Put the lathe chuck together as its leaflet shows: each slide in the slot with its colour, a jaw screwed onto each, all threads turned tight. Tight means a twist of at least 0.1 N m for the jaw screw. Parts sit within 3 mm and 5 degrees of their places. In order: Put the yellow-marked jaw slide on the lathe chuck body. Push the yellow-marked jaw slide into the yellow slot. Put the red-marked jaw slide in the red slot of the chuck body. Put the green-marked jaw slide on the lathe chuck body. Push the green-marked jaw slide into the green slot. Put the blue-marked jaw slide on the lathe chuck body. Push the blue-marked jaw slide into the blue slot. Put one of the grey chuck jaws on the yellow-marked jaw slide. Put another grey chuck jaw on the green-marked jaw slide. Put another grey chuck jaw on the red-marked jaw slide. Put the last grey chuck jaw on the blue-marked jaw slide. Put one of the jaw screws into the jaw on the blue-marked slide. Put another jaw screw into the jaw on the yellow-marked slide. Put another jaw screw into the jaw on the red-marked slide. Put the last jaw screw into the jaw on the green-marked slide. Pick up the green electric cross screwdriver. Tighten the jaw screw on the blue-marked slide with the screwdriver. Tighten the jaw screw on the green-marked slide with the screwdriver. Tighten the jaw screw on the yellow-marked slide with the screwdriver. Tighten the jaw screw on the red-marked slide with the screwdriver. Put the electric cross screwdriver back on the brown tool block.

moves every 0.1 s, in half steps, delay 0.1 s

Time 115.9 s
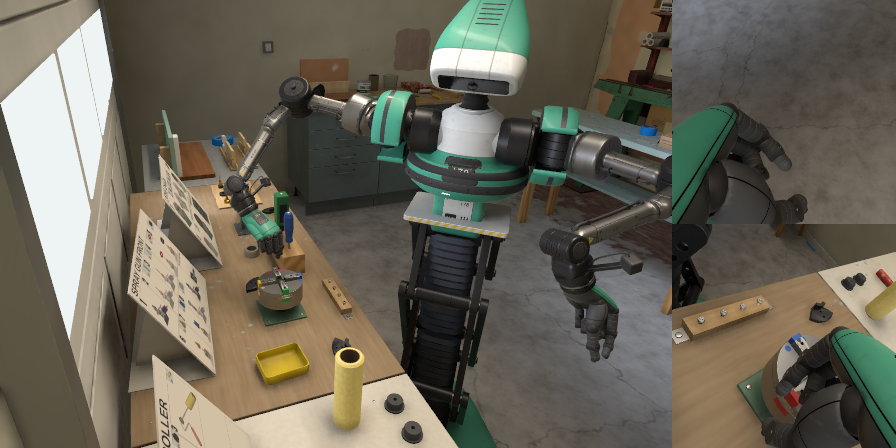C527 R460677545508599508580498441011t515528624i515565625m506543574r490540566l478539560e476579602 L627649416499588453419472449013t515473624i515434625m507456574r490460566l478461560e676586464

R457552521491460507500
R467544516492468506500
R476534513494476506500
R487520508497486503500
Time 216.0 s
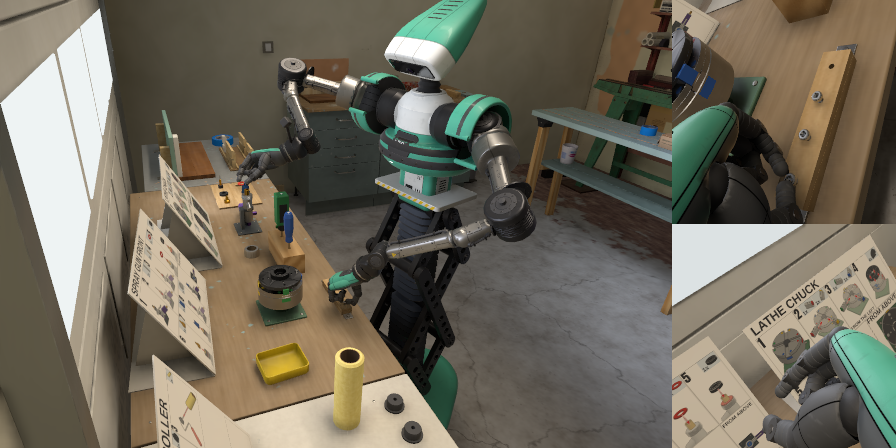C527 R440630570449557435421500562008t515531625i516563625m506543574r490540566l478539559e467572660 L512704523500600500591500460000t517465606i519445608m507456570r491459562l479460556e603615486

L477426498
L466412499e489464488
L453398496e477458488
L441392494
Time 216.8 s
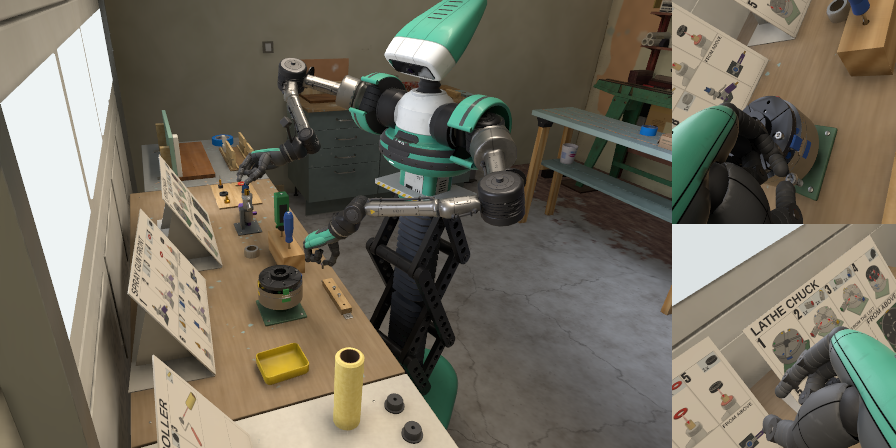C527 R440630570449557435421500562008t515531625i516563625m506543574r490540566l478539559e467572660 L494669521500600500591500459000t517465606i519446608m507456569r491459562l479460556e593603484

L378498491
L382518493e394514548
L399534492e408516553
L418538493
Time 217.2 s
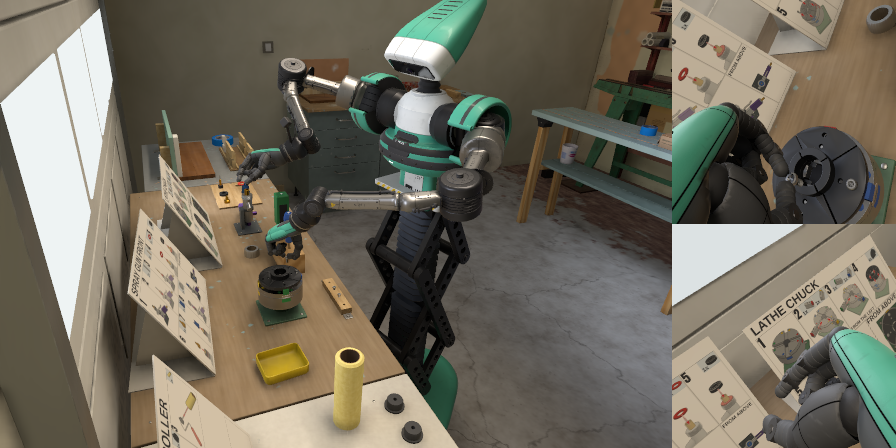C527 R440630570449557435421500562008t515531625i516563625m506543574r490540566l478539559e467572660 L470666520501600501591499459000t517465606i519446608m507456569r491459562l479460556e571605491

L447542494
L472540496
L489526496
L496510499
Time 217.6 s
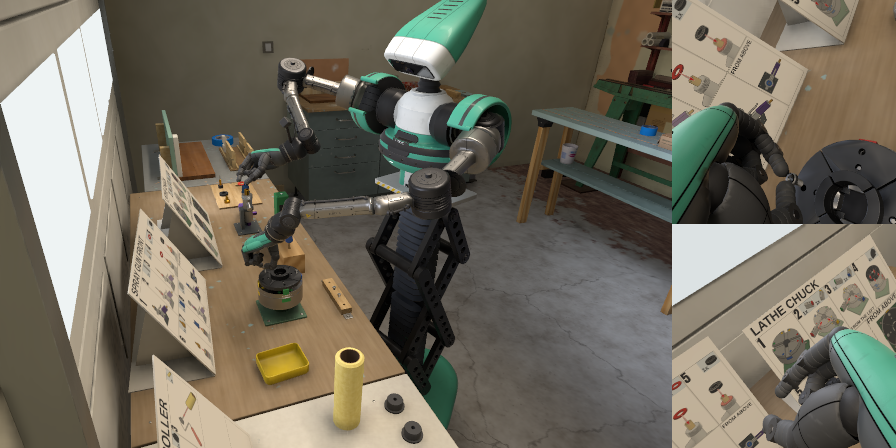C527 R440630570449557435421500562008t515531625i516563625m506543574r490540566l478539559e467572659 L457674519501600501591499459000t517465606i519446608m507456569r491459562l479460556e559609500

hold
hold
hold
hold
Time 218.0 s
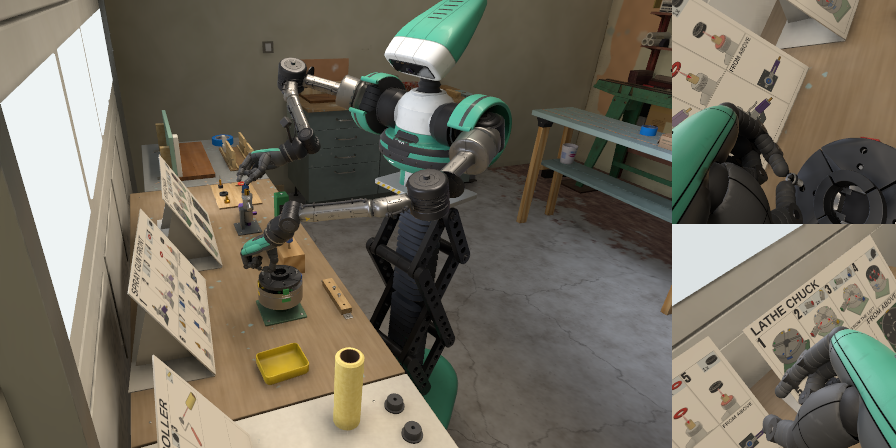C527 R440630570449557435421500562008t515531625i516563625m506543574r490540566l478539559e467572659 L456675519500600500591500459000t517465606i519446608m507456569r491459562l479460556e559610501

hold
L501500498
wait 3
L499504497
L499508496
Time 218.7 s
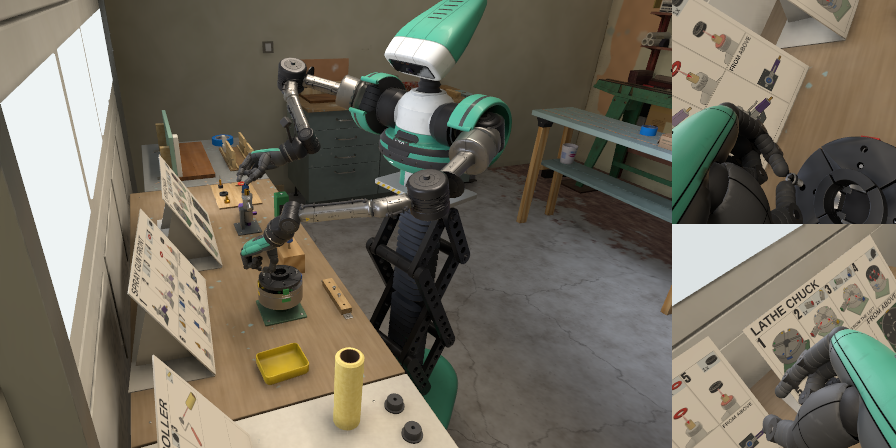C527 R440630570449557435421500562008t515531625i516563625m506543574r490540566l478539559e467572660 L456675518500600500591500459000t517465606i519446608m507456569r491459562l479460556e559610501

L499510496
L498508499
L498508499
L498506499
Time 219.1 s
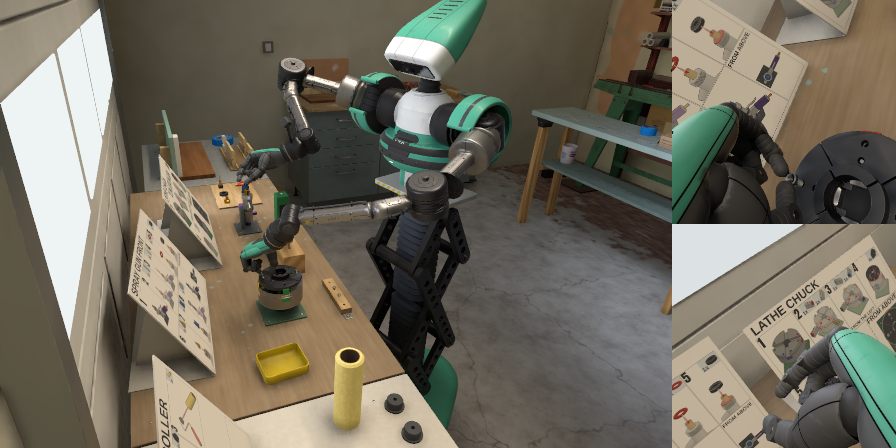C527 R440630570449557435421500562008t515531625i516563625m506543574r490540566l478539559e467572660 L456677518500600501591500459000t517465606i519446608m507456569r491459562l479460556e558611501

L498504499t501497499r499500499
L500504500
L500502500
hold
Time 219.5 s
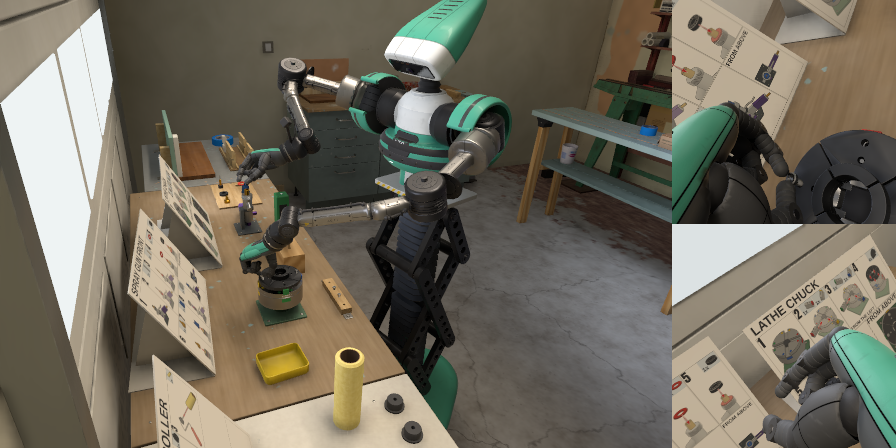C527 R440630570449557435421500562008t515531625i516563625m506543574r490540566l478539559e467572659 L456679518500600501591500459000t518465606i519445608m507456569r490459562l478460556e558611502

hold
hold
L500500500
L502502501
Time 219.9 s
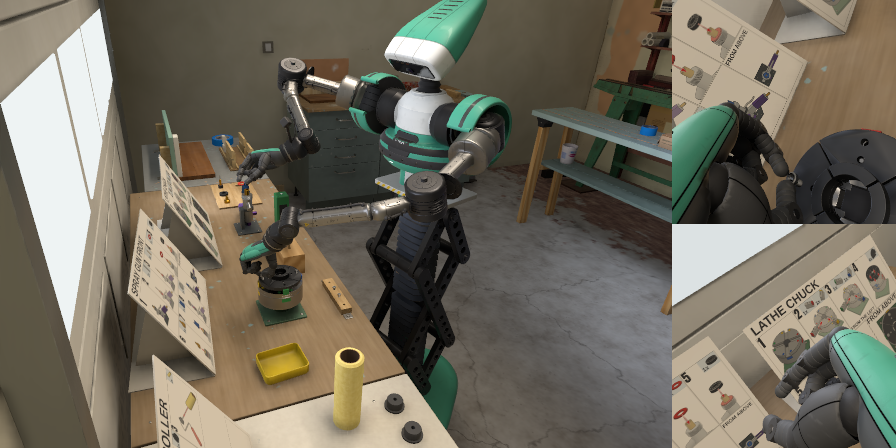C527 R440630570449557435421500562008t515531625i516563625m506543574r490540566l478539559e467572659 L456679518500600500591500459000t518465606i519445608m507456569r490459561l478460556e558611502

L502504501
L502506501
L500504500
L500502500
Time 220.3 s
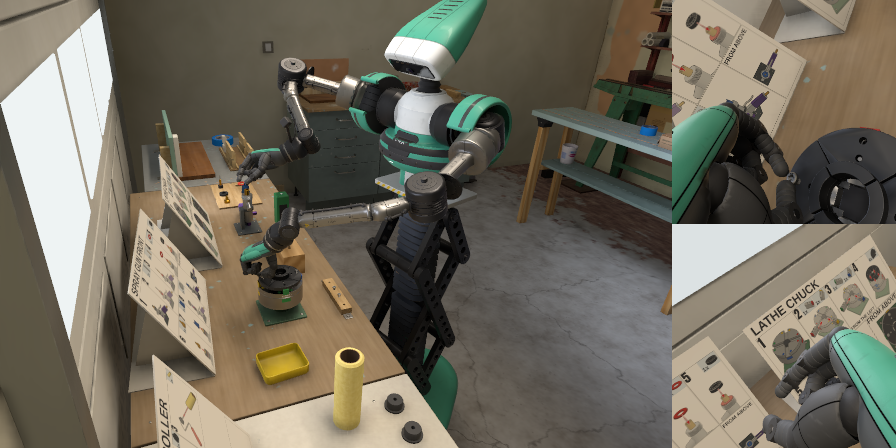C527 R440630570449557435421500562008t515531625i516563625m506543574r490540566l478539559e467572659 L456680517500600500591500459000t518465606i519446608m507456569r490459561l478460556e558612502

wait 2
Lt500499499
Lt500499500i500500501
Lt500501500i500499500
Lt500502500i500498500
Lt500503500i499497500
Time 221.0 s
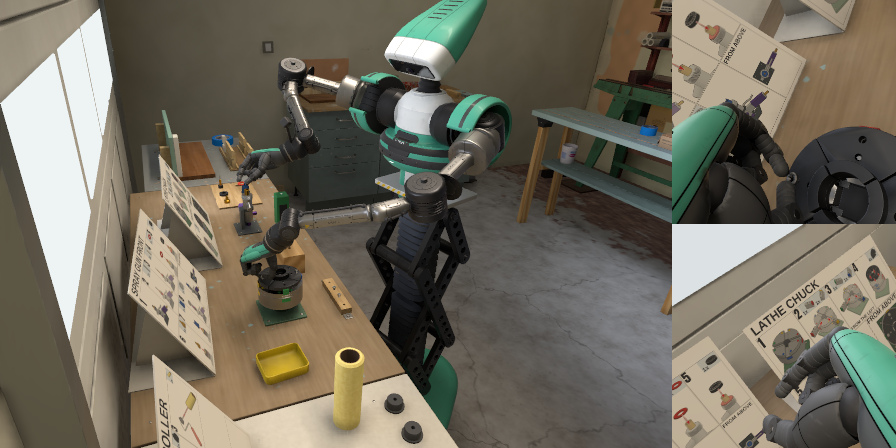C527 R440630570449557435421500562008t515531625i516563625m506543574r490540566l478539559e467572659 L456680517500600500591500459000t518466607i519445608m507456569r490459561l478460556e558612502

L500500500t500506501i499492500m500500501r500500501l500500501
Lt500503500m500500502r500500502l500500502
Lt500501500m500501503l501501503
Lm500501503r500500502
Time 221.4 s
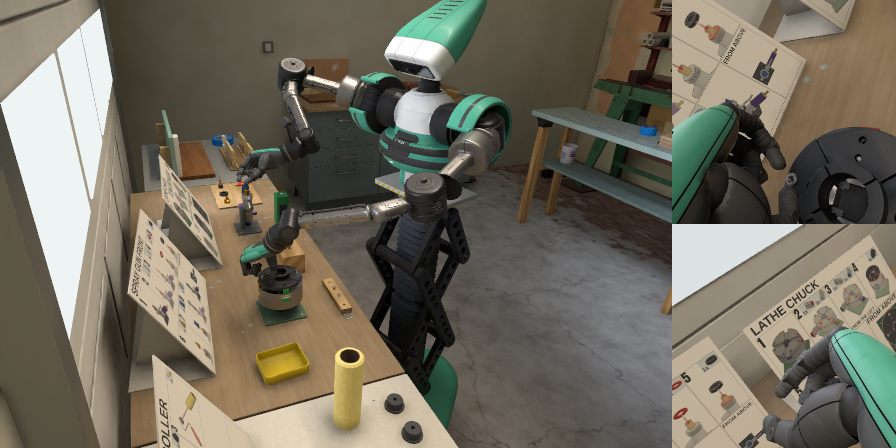C527 R440630570449557435421500562008t515531625i516563625m506543574r490540566l478539559e467572660 L456680517500600500591500459008t518470607i518438608m507456571r490459563l478460557e558612502

Lt500499500r500500502l500500501
Lm499500502r500500502l500500501
hold
L500498500
L500494500
hold
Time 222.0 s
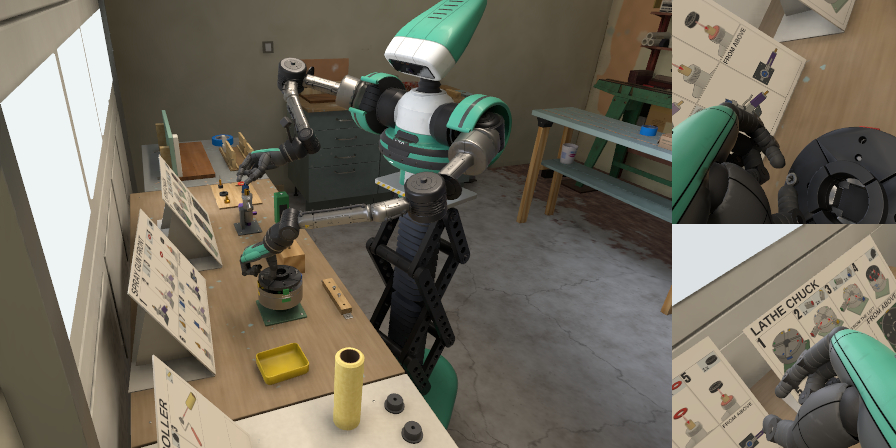C527 R440630570449557435421500562008t515531625i516563625m506543574r490540566l478539559e467572659 L456680517500600500591500459007t518469607i518437608m506457574r490459566l478461559e558612502

L500496500
hold
hold
L508478503
L518462508
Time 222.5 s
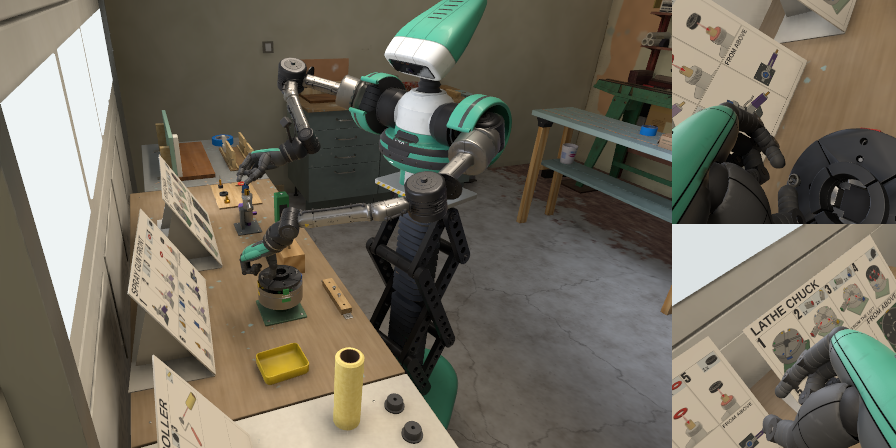C527 R440630570449557435421500562008t515531625i516563625m506543574r490540566l478539559e467572659 L456679518500600500591500459007t518469607i518437608m506457574r490459566l478461559e558612502

L543464521
L570482535e557478452
L593492543e571478448
L606498549
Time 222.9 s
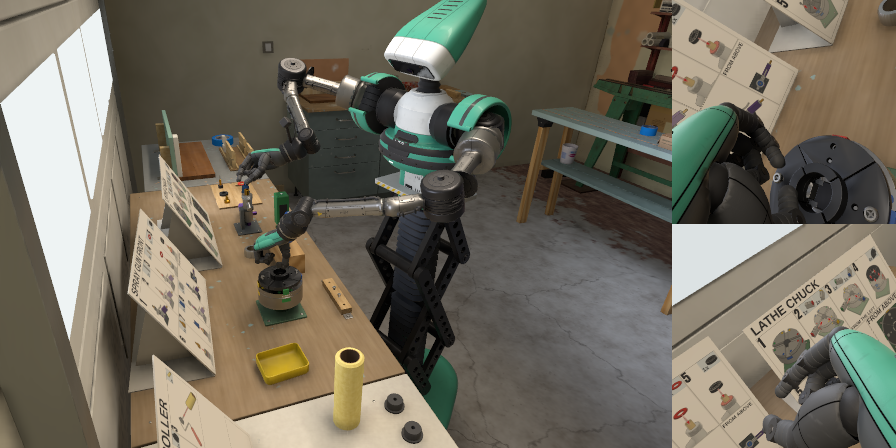C527 R440630570449557435421500562008t515531625i516563625m506543574r490540566l478539559e467572660 L466673523500600500591500459007t518469607i518437608m506457574r490459566l478461559e566608495

L611508553
L608518555
L599538549
L590558544
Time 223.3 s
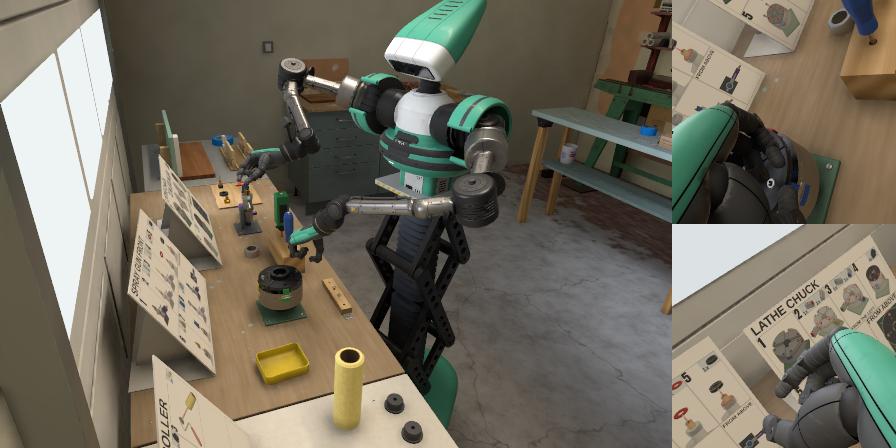C527 R440630570449557435421500562008t515531625i516563625m506543574r490540566l478539559e468572660 L488675533499600499591500460007t518469607i518437608m506457574r490459566l478461559e582606487

L574566536e539526499
L557564530
L541552521
L533540516
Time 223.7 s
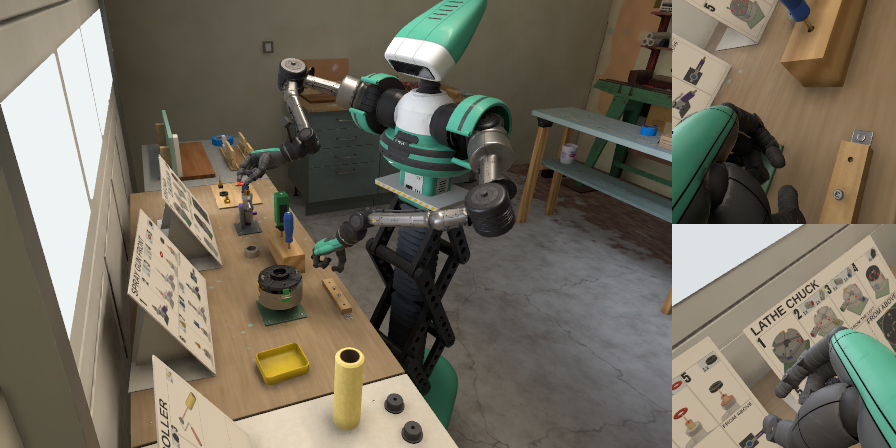C527 R440630570449557435421500562008t515531625i516563625m506543574r490540566l478539559e468572660 L502688540500600500591500460007t518469607i518437608m506457574r490459566l478461559e591612486

L518522508
hold
hold
L500500500
L500502500
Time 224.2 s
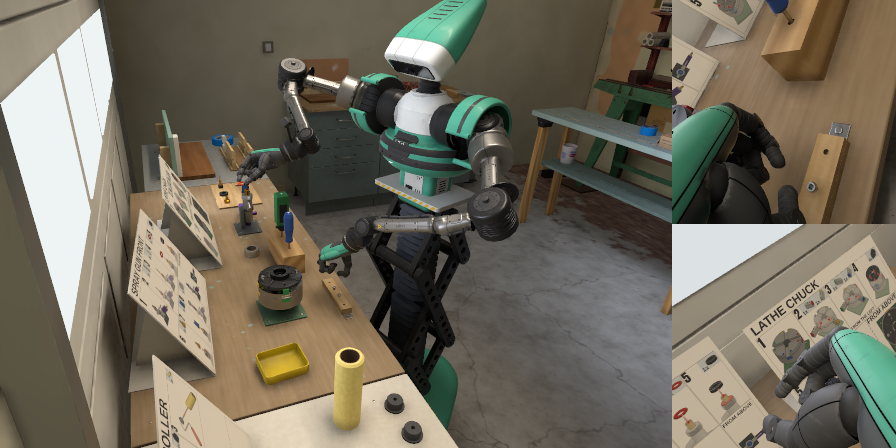C527 R440630570449557435421500562008t515531625i516563625m506543574r490540566l478539559e468572660 L506692542500600500592500460007t518469607i518437608m506457574r490459566l478461559e593615487

L498516499
L498532499
L498542499
L498542499
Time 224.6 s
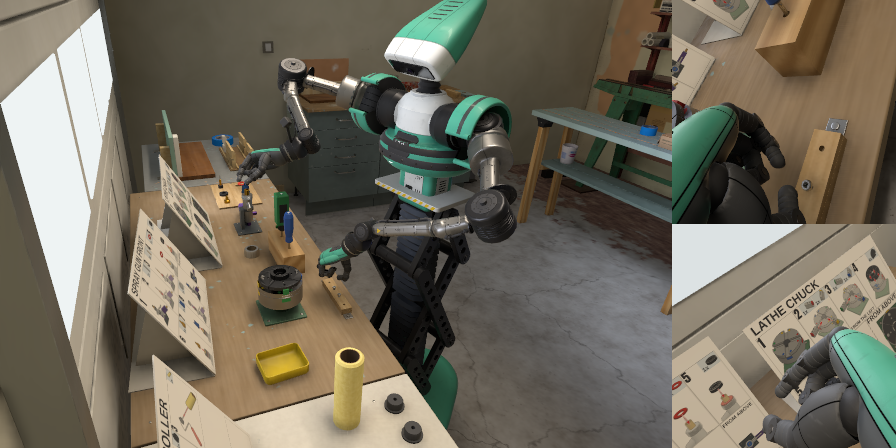C527 R440630570449557435421500562008t515531625i516563625m506543574r490540566l478539559e468572660 L505697542500600500592500460007t518469607i518437608m506457574r490459566l478461559e592616488

L499536502
L500528500
L502514501
hold
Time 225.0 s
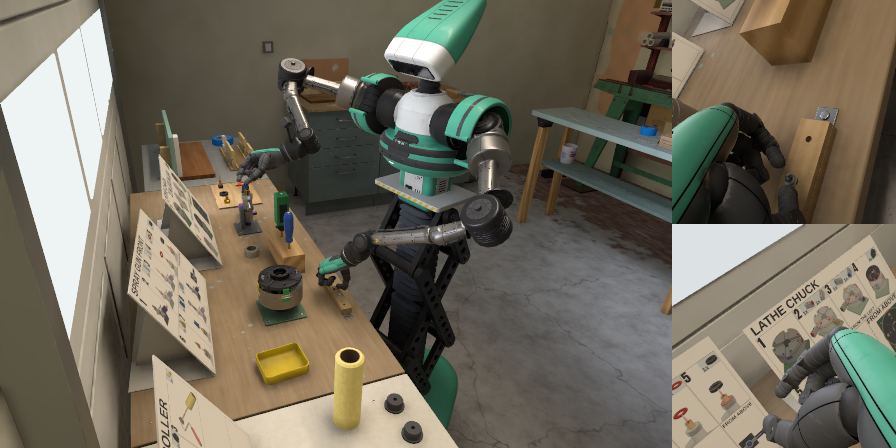C527 R440630570449557435421500562008t515531625i516563625m506543574r490540566l478539559e468572660 L505704542500600500592499460007t518469607i518437608m506457574r490459566l478461559e591620490

L500500500
L500500500
Lt500497500i500504500
Lt500495500i501506500
L499500502
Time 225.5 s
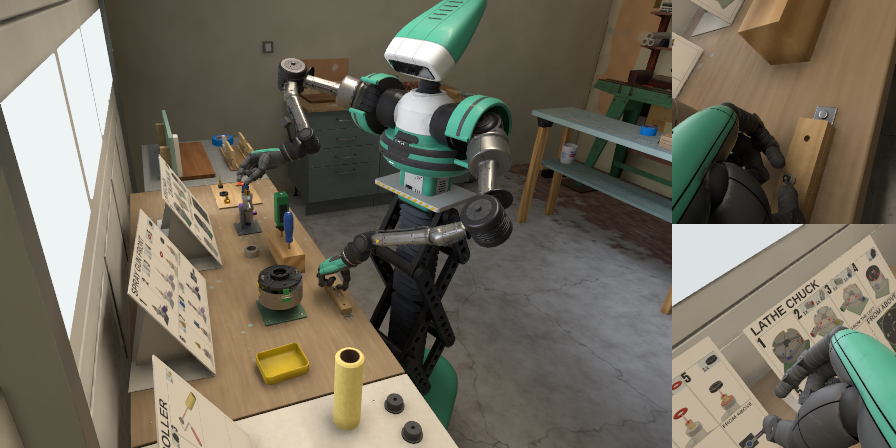C527 R440630570449557435421500562008t515531625i516563625m506543574r490540566l478539559e468572660 L505704542500600500592500460006t518469607i518437608m506457574r490459566l478461559e591621490

Li501506499
Li500506499
Lt500503499i500501499
Lt500500498i500501498m500499498r500500499l501500499
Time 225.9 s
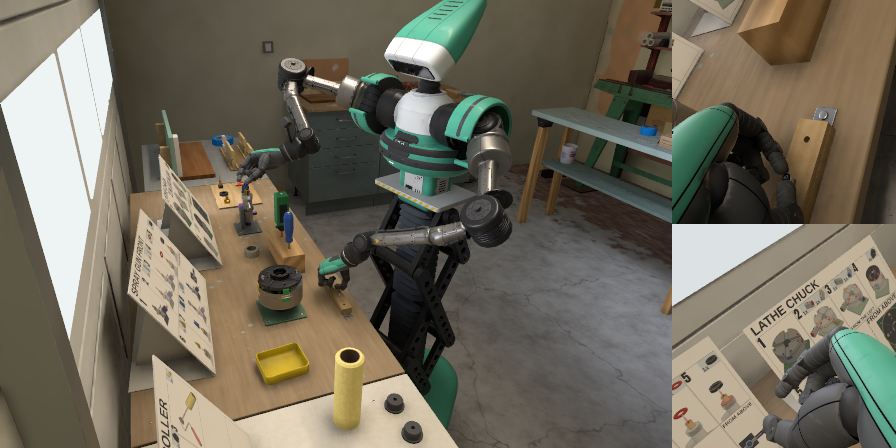C527 R440630570449557435421500562008t515531625i516563625m506543574r490540566l478539559e468572660 L505704542500600500592500460000t518465607i519444608m506457574r490459566l478461559e591621490

Li500500499m500500498r500500498l501500498
Li500502500m500500497r500500497l500500497
Lt500499500m500500497
Lr500500498
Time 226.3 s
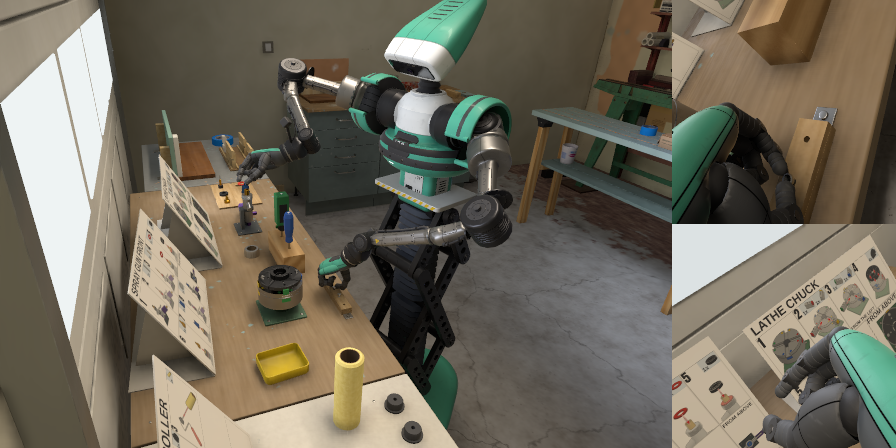C527 R440630570449557435421500562008t515531625i516563625m506543574r490540566l478539559e468572660 L505704542500600500592500460000t517466605i519445607m506457572r490460564l479461557e591621490

hold
Ll501499499
hold
hold
hold
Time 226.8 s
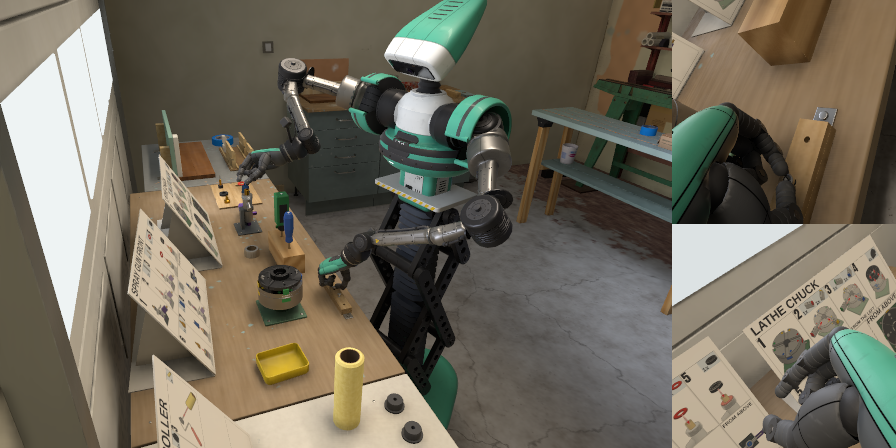C527 R440630570449557435421500562008t515531625i516563625m506543574r490540566l478539559e468572660 L505704542500600500592500460000t517466606i519445608m506457570r490460562l479460556e591621490

L498478499
L492452497
L480428495t500498499i500503499e492462487
L470418494e484456486
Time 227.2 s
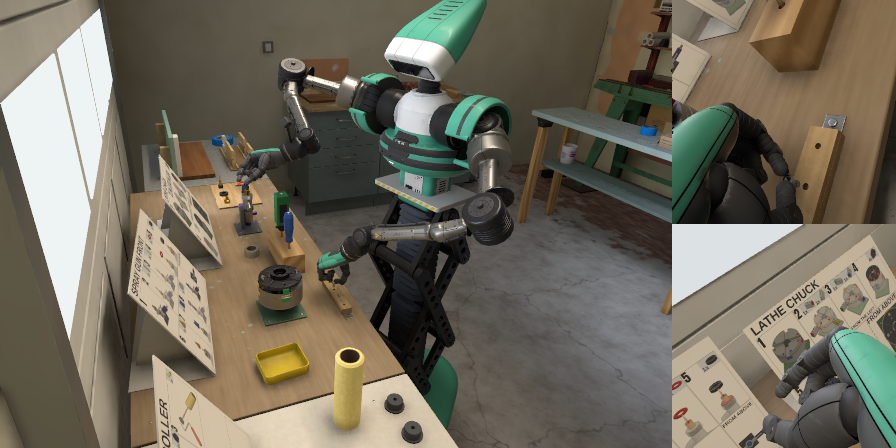C527 R440630570449557435421500562008t515531625i516563625m506543574r490540566l478539559e468572660 L504698542500600500592500460000t517465606i519445608m506457570r490460562l479460556e591619489

L455406491e472452488
L444402489
L425410484
L409430481
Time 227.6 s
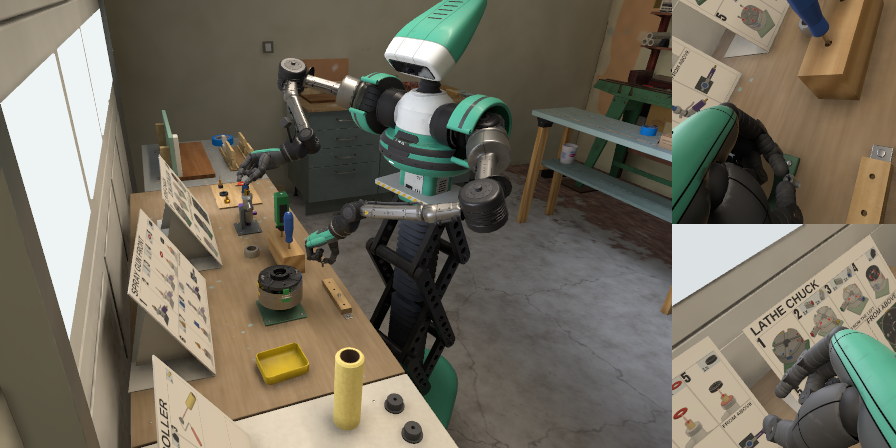C527 R440630570449557435421500562008t515531625i516563625m506543574r490540566l478539559e467572660 L494679539500600500591500460000t517466606i519445608m506457570r490460562l479460556e587609486

L397460479
L393484478
L404500479
L419504482
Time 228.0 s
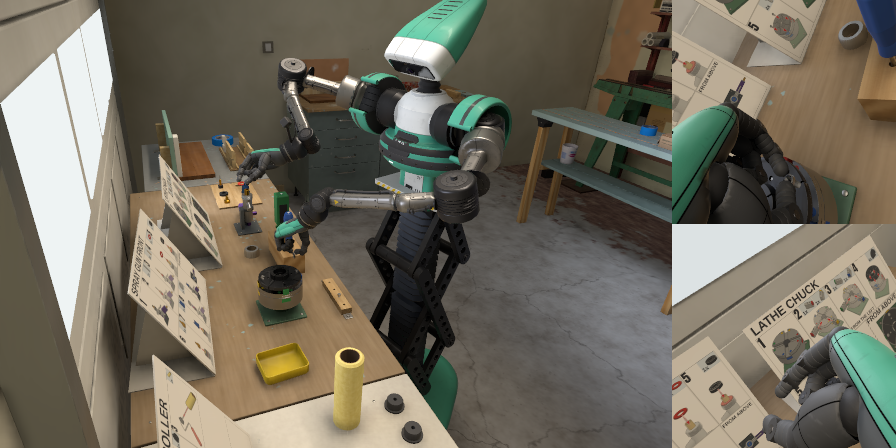C527 R440630570449557435421500562008t515531625i516563625m506543574r490540566l478539559e467572660 L473671535501600500591499459000t517466606i519445608m506457570r490460562l479460556e572606491

L447516488e459506528
L471524492
L489520496
hold
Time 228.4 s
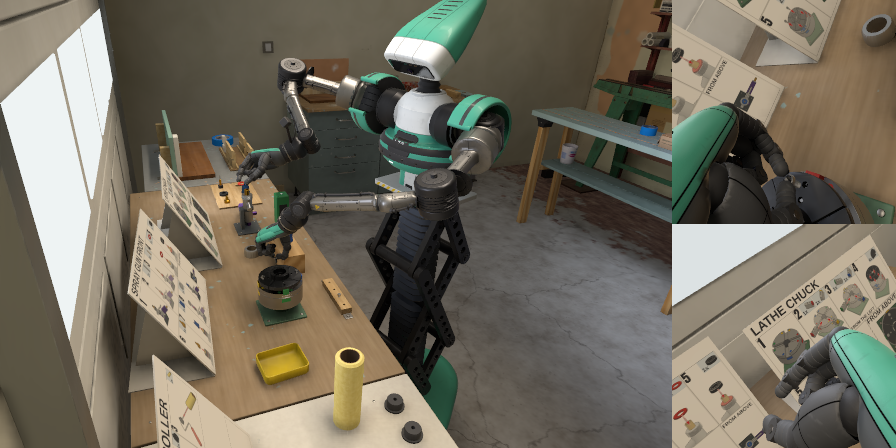C527 R440630570449557435421500562008t515531625i516563625m506543574r490540566l478539559e467572660 L463675533501600501591499459000t517466606i519445608m506457570r490460562l479460556e563608497

hold
hold
L498504499
L498506499
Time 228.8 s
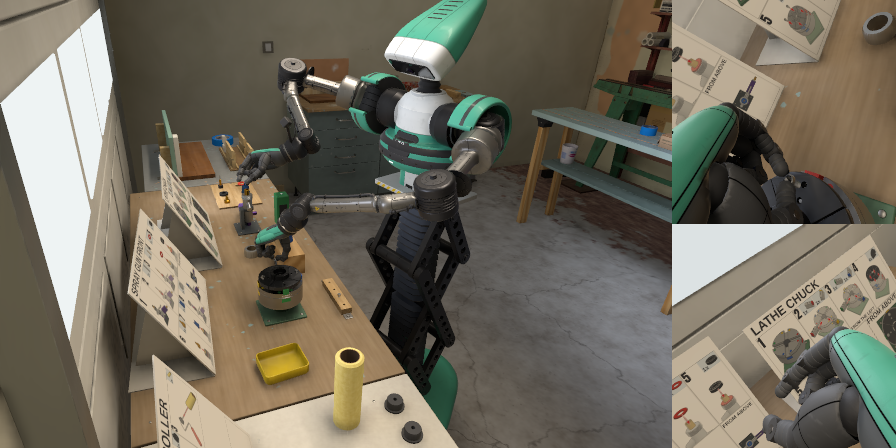C527 R440630570449557435421500562008t515531625i516563625m506543574r490540566l478539559e467572660 L463675533500600500591500459000t517466606i519445608m506457570r490460562l479460556e562608497

L498508499
L500508500
L500508500
L500508500
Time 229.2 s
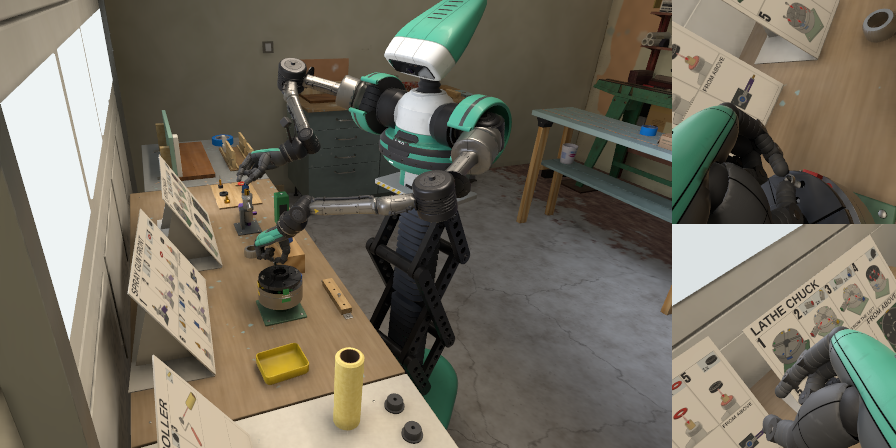C527 R440630570449557435421500562008t515531625i516563625m506543574r490540566l478539559e467572660 L463677533500600500591500459000t517466606i519445608m506457570r490460562l479460556e562609498

L498508499
L498508499
L498508499
L500508500
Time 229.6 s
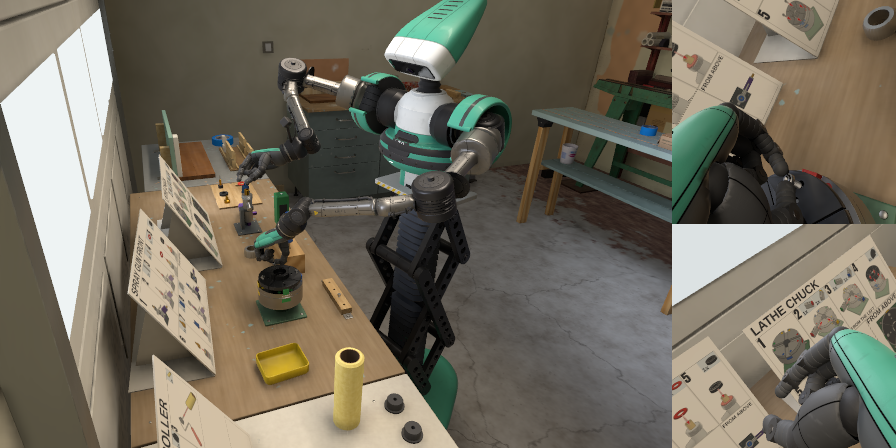C527 R440630570449557435421500562008t515531625i516563625m506543574r490540566l478539559e467572660 L462678533500600500591500459000t517465606i519445608m506457570r490460562l479460556e562610498

hold
hold
L503496499
L503486499
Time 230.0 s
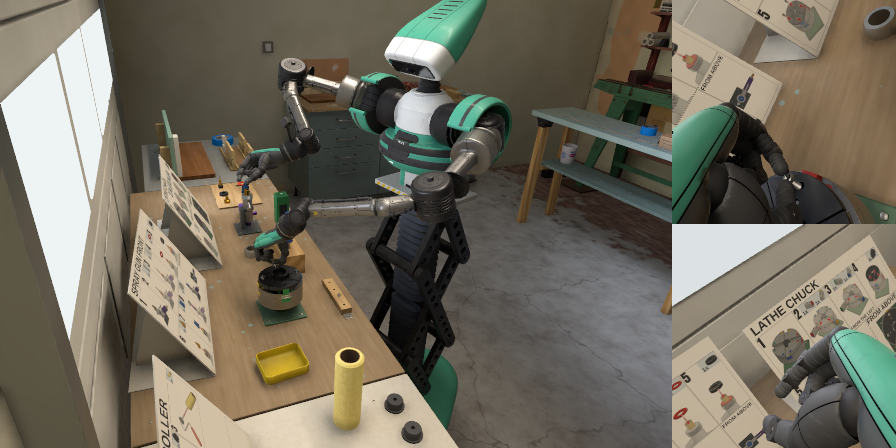C527 R440630570449557435421500562008t515531625i516563625m506543574r490540566l478539559e467572660 L462678533500600500591500459000t517465605i519444608m506457570r490460562l479460556e561610499

hold
L500492500
hold
hold
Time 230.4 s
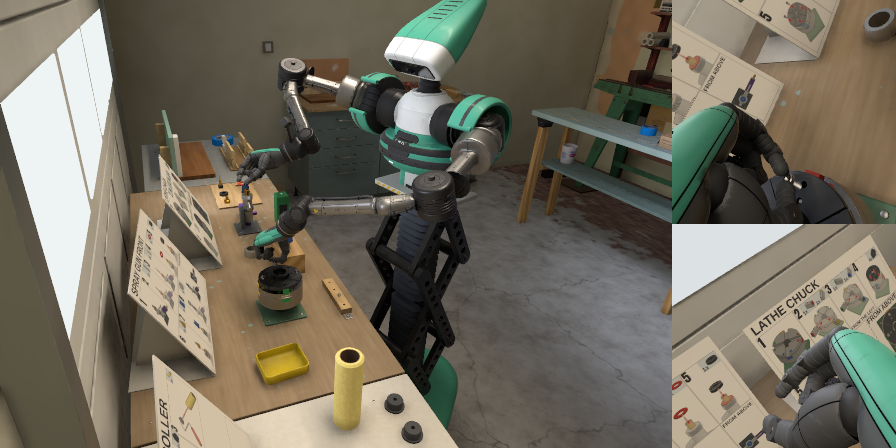C527 R440630570449557435421500562008t515531625i516563625m506543574r490540566l478539559e467572660 L462677533500600500591500459000t517465606i519445609m506457570r490460562l479460556e562609498

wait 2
L499500502
L500502506
L500504506
L499508502
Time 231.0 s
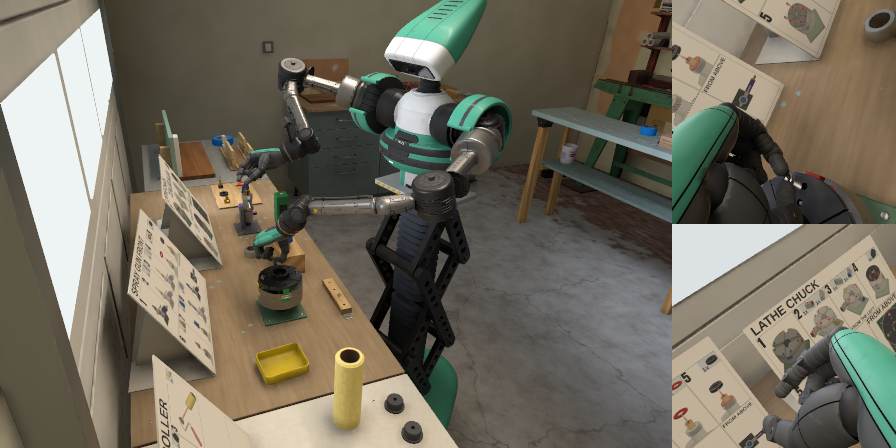C527 R440630570449557435421500562008t515531625i516563625m506543574r490540566l478539559e467572660 L462677533500600500591500459000t517465606i519445609m506457570r490460562l479460556e562609498

L498508499
L498506499
L500504500
L500506500
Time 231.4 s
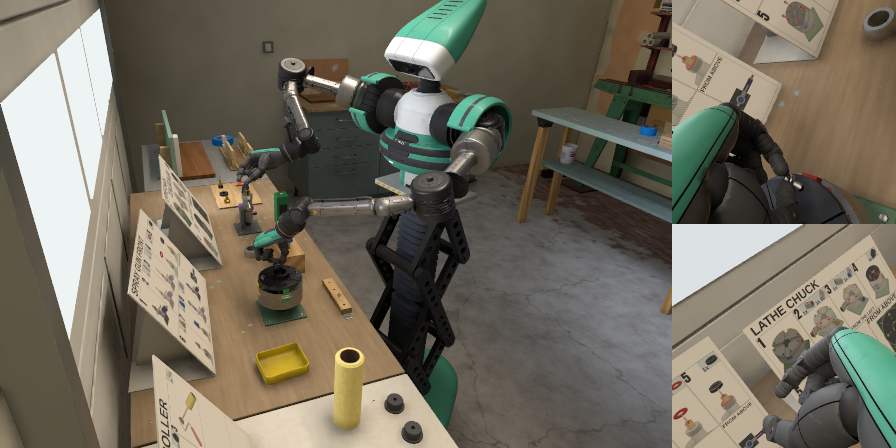C527 R440630570449557435421500562008t515531625i516563625m506543574r490540566l478539559e467572660 L462678533500600500591500459000t517465606i519445609m506457570r490460562l479460556e561610499

hold
hold
hold
hold
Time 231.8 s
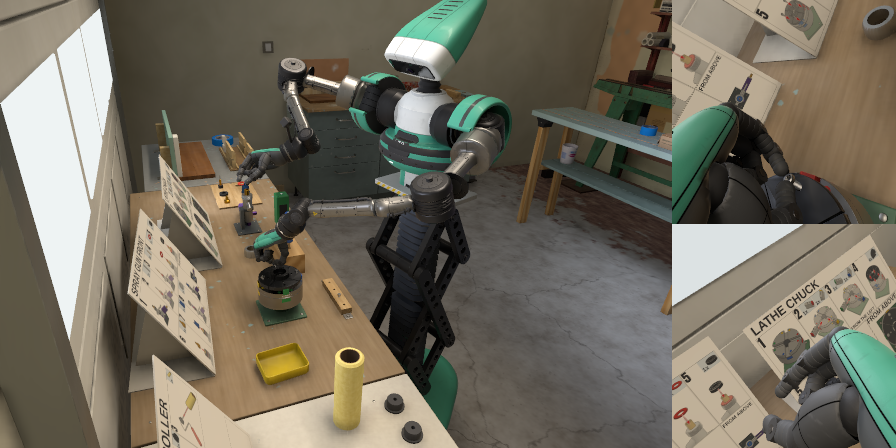C527 R440630570449557435421500562008t515531625i516563625m506543574r490540566l478539559e467572660 L462679533500600500591500459000t517465606i519445609m506457570r490460562l479460556e561611499

L500502500
L502504501
L502506501
hold
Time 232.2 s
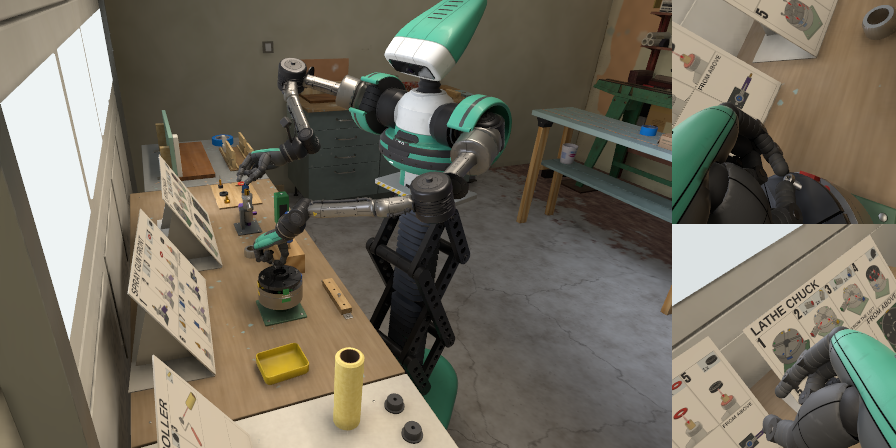C527 R440630570449557435421500562008t515531625i516563625m506543574r490540566l478539559e467572660 L462679533500600500591500459000t517465606i519445609m506457570r490460562l479460556e561611499

L500502500
hold
hold
Lt500499500i500502499
Lt501500500i500501500
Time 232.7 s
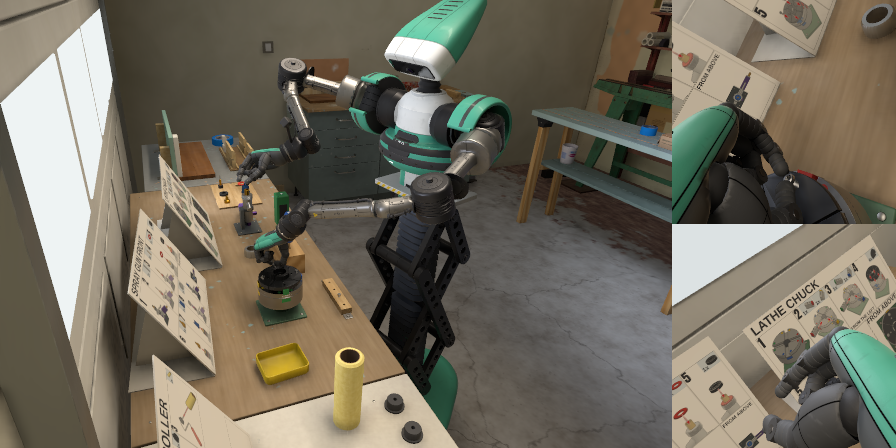C527 R440630570449557435421500562008t515531625i516563625m506543574r490540566l478539559e467572660 L462680533500600500591500459000t517465606i519445609m506457570r490460562l479460556e561611499

Lt500501500i500499500
Lt500502500i500498500
Lt500503500i500497500
Lt500504500i500496500
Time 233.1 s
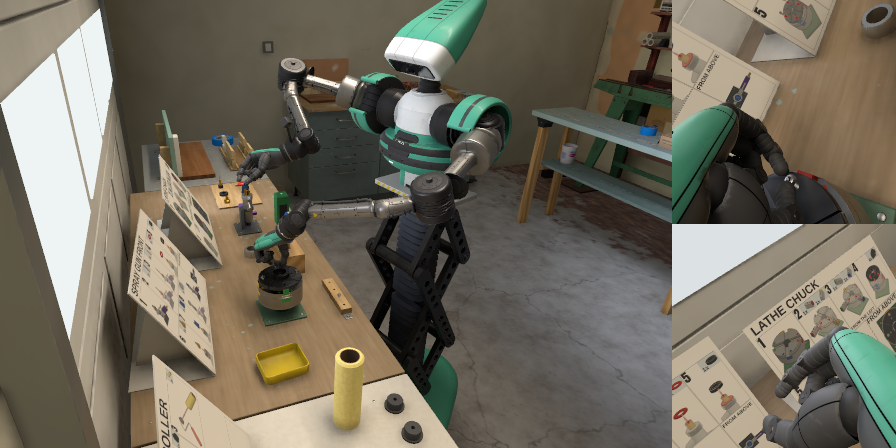C527 R440630570449557435421500562008t515531625i516563625m506543574r490540566l478539559e467572660 L462680533500600500591500459001t518466606i519444609m506457570r490460562l479460556e561611499

L501502498t500506502i499493499m500500502r500500502l500500501
Lt500506501i499495499l500501502
Lm500500502r500500502l500501503
Lt499504500m500500502r500500502
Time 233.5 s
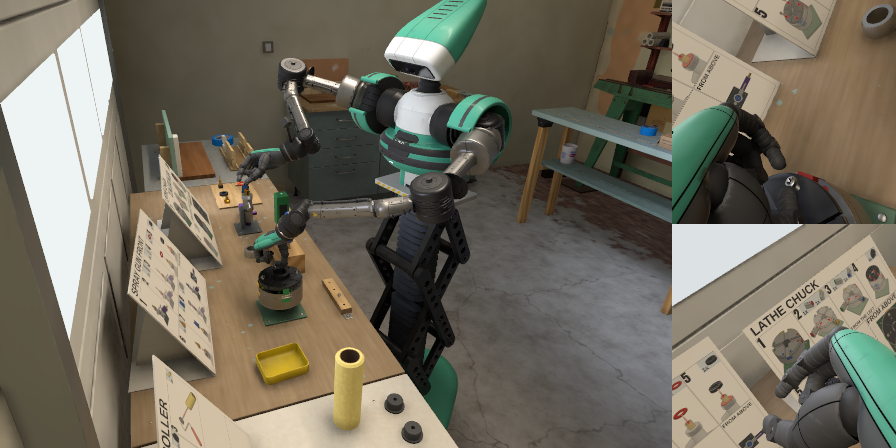C527 R440630570449557435421500562008t515531625i516563625m506543574r490540566l478539559e467572660 L462680534500600500591500459009t518471606i518437608m506457571r490460563l479460557e561611499

Lm500500502r500500502
Lt499503501m500500502l500500501
L503500497r500500501
L503498497
L503496497
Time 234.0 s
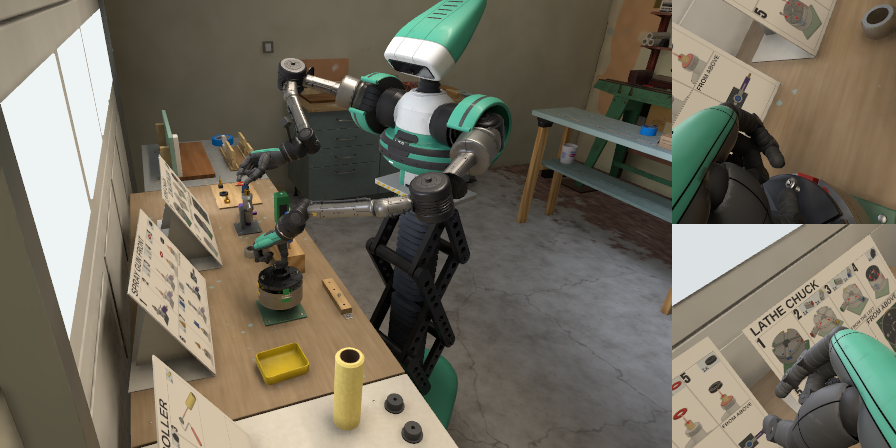C527 R440630570449557435421500562008t515531625i516563625m506543574r490540566l478539559e467572660 L462680534501600500591499459010t518472606i518437608m506457574r490460566l478461559e561611499

hold
hold
Lt500499500
Lt500498500
Lt500498500
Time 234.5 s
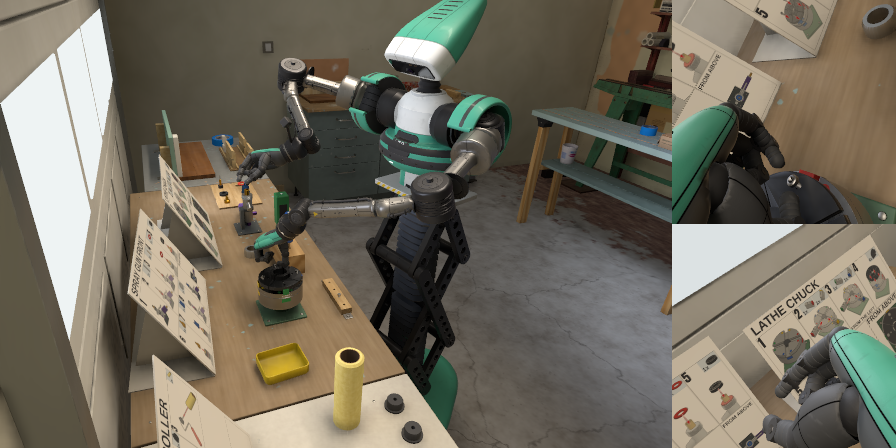C527 R440630570449557435421500562008t515531625i516563625m506543574r490540566l478539559e467572660 L462679533500600500591500459012t517474607i518437608m506457574r490460566l478461559e561611499

Lt500497500
L502502501t500497500
L504502499
L506502500
L504502499
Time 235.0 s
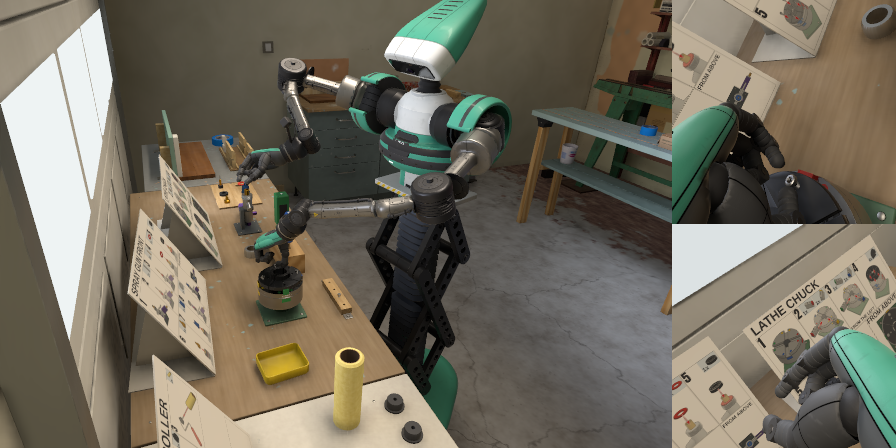C527 R440630570449557435421500562008t515531625i516563625m506543574r490540566l478539559e467572660 L462679533500600500591500459008t517470607i518437608m506457574r490460566l478461559e562611499

hold
Lt501500500
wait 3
L503500499t500498500i500503500
Lt500496500i501505500
Lt500496500i501505500
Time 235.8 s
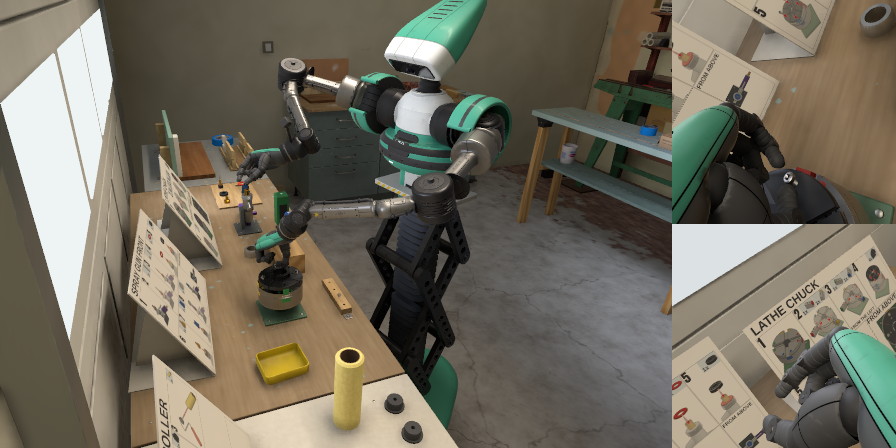C527 R440630570449557435421500562008t515531625i516563625m506543574r490540566l478539559e467572660 L463680533501600500591500459006t518468606i518437608m506457574r490460566l478461559e562611498

Li501505500
Li500505500
L500500500t499498500i500505500
Li500505500
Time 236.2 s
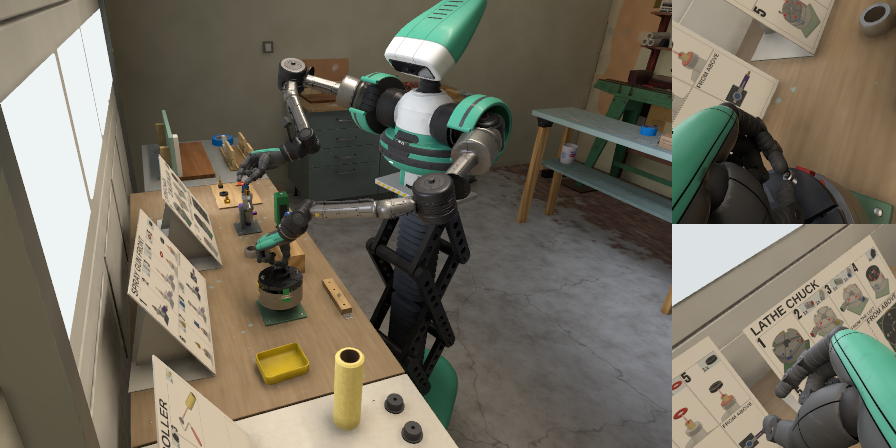C527 R440630570449557435421500562008t515531625i516563625m506543574r490540566l478539559e467572660 L463680533500600500591500459000t518465606i519444608m506457574r490460566l478461559e562611498

Lt500497500
Lt500501500i500501500
Lt500498499i500502499m500500499r500500499l501500499
Lm500500497r500500497l501500498
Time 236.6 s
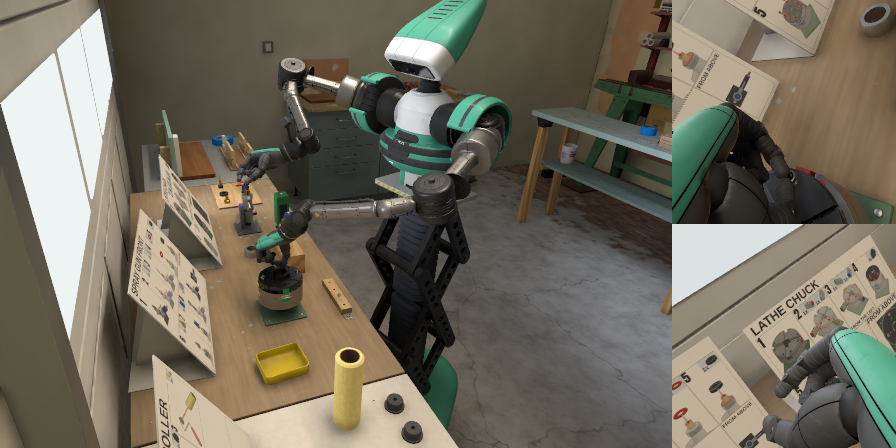C527 R440630570449557435421500562008t515531625i516563625m506543574r490540566l478539559e467572660 L463680533500600500591500459000t517463607i519448608m506457574r490460566l478461559e562611498

Ll501500497
Ll500500498
L500496500t501501500i500498500l500499500
L500490500499498502500t500505501i499492500m500500502r500500502l500500502
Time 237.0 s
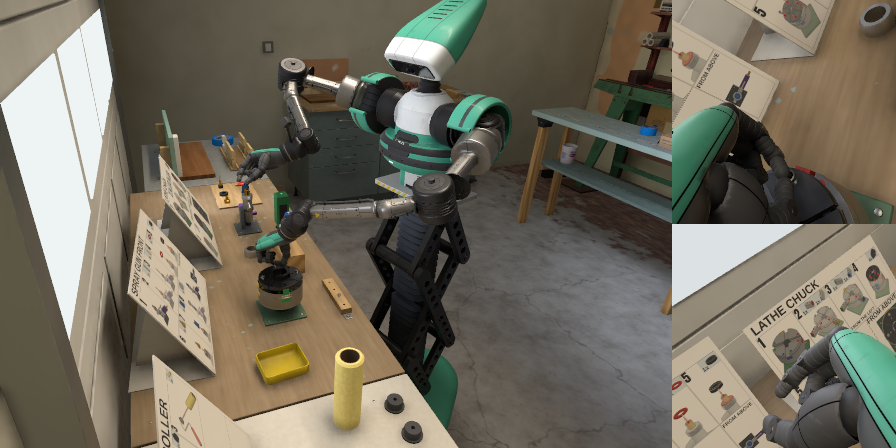C527 R440630570449557435421500562008t515531625i516563625m506543574r490540566l478539559e467572660 L463680533500600500591500459000t517462606i519449607m506457571r490460563l479461557e562611498

L500486500499486502500t500507501i498489501
L500486500500474500500t500505500i499491501m500500502r500500502l500500502e503482492
L502490501500466500500m500500502l500500501
L503492499500462500500r500500501
